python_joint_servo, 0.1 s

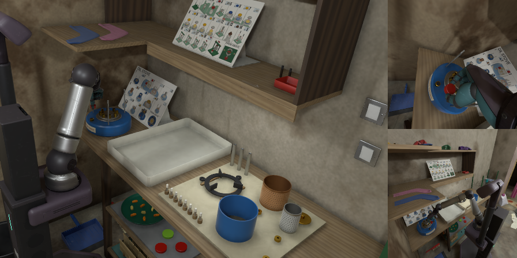R joints -23 27 34 88 -18 33 4, 420 452 184, 0 -1 -100, 54 84 -1, 13, tips 14 27 124, 15 66 125, 7 45 63, -10 43 55, -22 42 51. Torso joints 565. Base. Camera -363 -1188 1008, 61 64 -46, 75 -65 9
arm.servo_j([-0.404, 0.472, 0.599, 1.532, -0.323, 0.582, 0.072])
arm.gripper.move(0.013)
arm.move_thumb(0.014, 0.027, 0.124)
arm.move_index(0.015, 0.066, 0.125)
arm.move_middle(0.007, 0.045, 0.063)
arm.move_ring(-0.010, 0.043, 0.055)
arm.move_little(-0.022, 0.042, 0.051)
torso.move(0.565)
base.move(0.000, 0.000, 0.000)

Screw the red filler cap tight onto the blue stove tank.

arm.servo_j([-0.465, 0.621, 0.579, 1.478, -0.377, 0.502, 0.037])
arm.gripper.move(0.000)
arm.move_thumb(0.015, 0.040, 0.121)
arm.move_index(0.017, 0.054, 0.122)
arm.move_ring(-0.010, 0.044, 0.055)
